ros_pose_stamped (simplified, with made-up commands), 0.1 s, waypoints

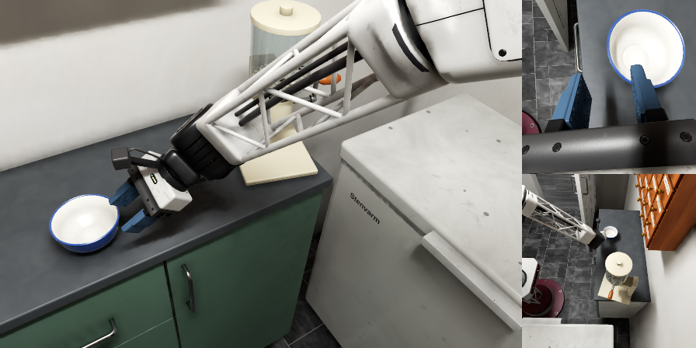R 710 260 105, 16 75 -64, 96 2 26, 45. Camera 223 340 649, 58 -42 -70, -53 -84 6
pose: {position: {x: 0.7095, y: 0.2600, z: 0.1048}, orientation: {x: -0.593, y: -0.684, z: -0.372, w: 0.208}}
gripper: {position: 0.0445}

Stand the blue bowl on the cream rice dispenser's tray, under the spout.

pose: {position: {x: 0.7141, y: 0.2667, z: 0.1012}, orientation: {x: -0.601, y: -0.670, z: -0.383, w: 0.208}}
